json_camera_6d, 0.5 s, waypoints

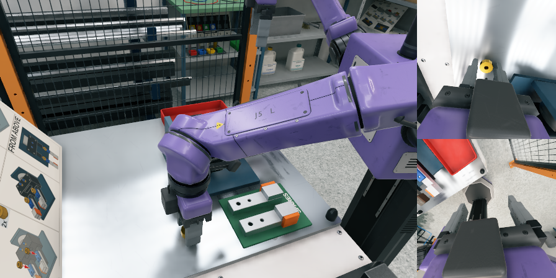R 141 -293 833, -5 79 61, -4 -61 79, 94. L -38 173 565, -5 79 61, -37 -58 72, 38. Base. Camera 502, 5 -79 -61
{"right": {"position": [0.141, -0.293, 0.833], "rotation": [-0.998, -0.012, -0.061, -0.041, -0.610, 0.792], "gripper": 0.094}, "left": {"position": [-0.038, 0.173, 0.565], "rotation": [-0.926, 0.193, -0.324, -0.374, -0.581, 0.723], "gripper": 0.038}, "base": [0.000, 0.000, 0.000]}

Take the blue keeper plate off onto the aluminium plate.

{"right": {"position": [0.141, -0.293, 0.833], "rotation": [-0.998, -0.013, -0.062, -0.041, -0.609, 0.792], "gripper": 0.094}, "left": {"position": [0.034, 0.008, 0.565], "rotation": [-0.933, 0.184, -0.310, -0.358, -0.580, 0.732], "gripper": 0.046}, "base": [0.000, 0.000, 0.000]}
